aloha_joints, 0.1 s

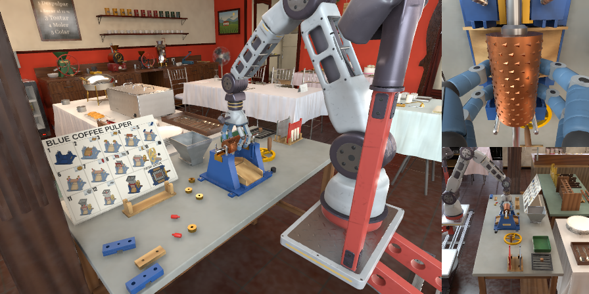R joints 4 22 114 0 44 -5, 780 -34 152, -1 0 -100, 100 1 -1, 48, tips 19 -32 146, 18 32 146, -18 31 146, -18 -32 146. Torso joints 369. Base. Camera 107 699 550, 67 -64 -38, -70 -71 -3
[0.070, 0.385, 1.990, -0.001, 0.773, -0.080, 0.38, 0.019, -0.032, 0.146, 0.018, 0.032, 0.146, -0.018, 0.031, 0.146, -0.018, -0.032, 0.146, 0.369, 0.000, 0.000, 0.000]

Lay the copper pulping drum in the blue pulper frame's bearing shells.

[0.070, 0.388, 1.996, -0.001, 0.764, -0.080, 0.26, 0.019, -0.014, 0.142, 0.018, 0.006, 0.139, -0.018, 0.006, 0.138, -0.018, -0.007, 0.139, 0.369, 0.000, 0.000, 0.000]
